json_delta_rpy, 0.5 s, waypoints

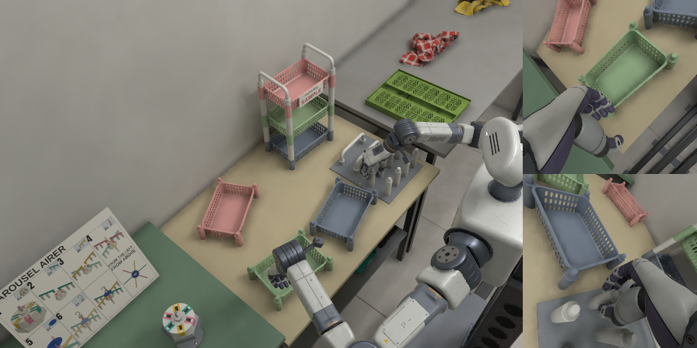R 480 -170 68, 0 0 -100, 76 65 0, 23, tips 15 28 125, 24 66 125, 6 66 125, -10 40 66, -21 39 60. L 455 404 146, -37 16 -91, -84 35 41, 42, tips 15 -19 124, 21 -75 125, 4 -75 125, -12 -76 122, -27 -78 109. Base. Camera 38 945 1508, 43 -48 -77, -81 -58 -9

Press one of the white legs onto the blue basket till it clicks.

{"right": {"position": {"x": 0.0, "y": 0.0, "z": -5.8}, "rotation": {"roll": 0.0, "pitch": -0.1, "yaw": 0.0}, "grip": 0.17, "thumb": {"thumb_x": 0.1, "thumb_y": 1.1, "thumb_z": 0.2}, "index": {"index_x": 0.1, "index_y": -10.5, "index_z": 0.1}, "middle": {"middle_x": 0.0, "middle_y": -1.3, "middle_z": 0.3}, "ring": {"ring_x": 0.0, "ring_y": 0.1, "ring_z": 0.3}, "little": {"little_x": -0.1, "little_y": 0.2, "little_z": 0.1}}, "left": {"position": {"x": 0.1, "y": 0.1, "z": -0.1}, "grip": 0.44, "thumb": {"thumb_x": -0.1, "thumb_y": 0.3, "thumb_z": 0.0}, "index": {"index_x": 0.0, "index_y": -0.2, "index_z": 0.0}, "middle": {"middle_x": 0.0, "middle_y": 0.1, "middle_z": 0.0}, "ring": {"ring_x": 0.0, "ring_y": 0.1, "ring_z": 0.0}, "little": {"little_x": 0.1, "little_y": 0.2, "little_z": 0.0}}}
